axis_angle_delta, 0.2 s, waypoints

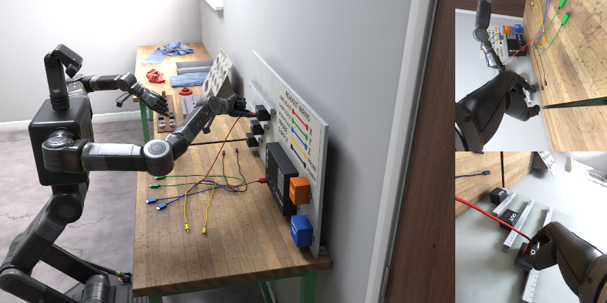R 712 27 275, 93 -3 -36, 3 100 -1, 7, tips 16 31 124, 16 61 125, 6 45 63, -10 43 56, -22 42 51. L 371 325 195, 67 24 -71, -34 94 -1, 19, tips 15 -23 124, 15 -71 125, 6 -43 74, -10 -40 66, -21 -39 60. Base. Camera 375 -1554 908, 13 89 -44, 99 -16 -3

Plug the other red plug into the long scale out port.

right position: 0.9 -0.4 -0.4; rotation: -0.01 -0.01 1.00 5.0; gripper: 0.0; thumb: 0.4 3.5 -1.6; index: 0.6 -3.5 -1.8; middle: 0.0 0.0 0.0; ring: 0.0 -0.1 0.0; little: 0.0 0.0 0.0
left position: 0.1 0.0 0.0; rotation: 0.07 1.00 -0.01 0.2; gripper: 1.9; thumb: 0.0 0.0 0.0; index: 0.0 0.0 0.0; middle: 0.0 0.0 0.0; little: 0.0 0.0 -0.1
base: 0.0 0.0 0.0
